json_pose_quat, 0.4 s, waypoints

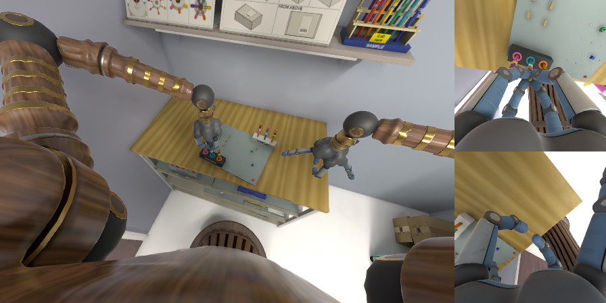R 494 -320 990, 0 0 -100, -98 22 0, 18, tips 0 -19 163, 146 0 157, 0 19 163, -146 0 158. L 519 180 997, 0 0 -100, 72 -69 0, 7, tips 0 13 178, 14 0 178, 0 -14 178, -13 0 178. Base. Camera 105 12 1618, 53 11 -84, 19 -98 0
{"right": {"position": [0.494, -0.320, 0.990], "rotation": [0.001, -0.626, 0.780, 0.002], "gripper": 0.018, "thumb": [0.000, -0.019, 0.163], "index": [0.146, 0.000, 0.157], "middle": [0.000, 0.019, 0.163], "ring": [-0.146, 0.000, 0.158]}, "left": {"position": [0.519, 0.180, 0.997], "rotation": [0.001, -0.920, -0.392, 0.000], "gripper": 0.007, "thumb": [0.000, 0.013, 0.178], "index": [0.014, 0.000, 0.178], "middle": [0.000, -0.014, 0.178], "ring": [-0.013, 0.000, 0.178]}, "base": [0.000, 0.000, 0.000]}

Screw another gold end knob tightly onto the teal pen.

{"right": {"rotation": [0.000, -0.626, 0.780, 0.002], "ring": [-0.145, 0.000, 0.158]}, "left": {"position": [0.519, 0.181, 0.997], "gripper": 0.010, "thumb": [0.000, 0.014, 0.178], "index": [0.016, 0.001, 0.178], "middle": [0.000, -0.016, 0.179], "ring": [-0.014, 0.000, 0.178]}}
